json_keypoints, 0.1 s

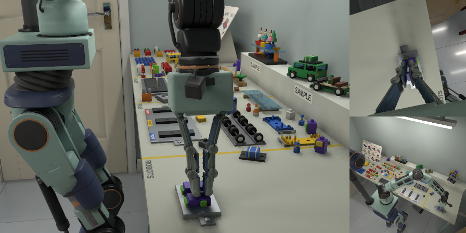R 301 -562 45, 0 -15 -99, -100 0 0, 7. Base. Camera 183 -1118 349, 13 94 -32, 99 -14 -1
{"arm": {"points": [301.4, -544.3, 163.5, 314.6, -562.1, 44.8, 287.7, -562.0, 44.8]}, "base": [0.0, 0.0, 0.000]}

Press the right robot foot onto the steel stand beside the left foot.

{"arm": {"points": [301.6, -544.6, 161.5, 315.2, -562.1, 42.7, 287.1, -562.0, 42.9]}, "base": [0.0, 0.1, 0.000]}
